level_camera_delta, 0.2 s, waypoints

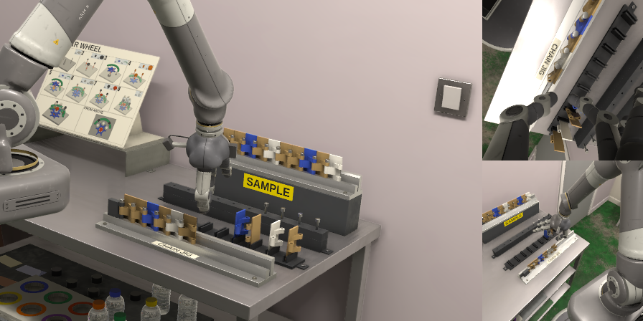R -32 638 1761, 2 98 19, 13 -19 97, 18, tips 0 -22 176, 30 124 157, 0 19 178, -30 122 159. Base. Camera 775, 2 29 96, 100 -8 0

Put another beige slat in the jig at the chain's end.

R523500508499543499501t500500500i500500500m500500500r500503497 B500500500
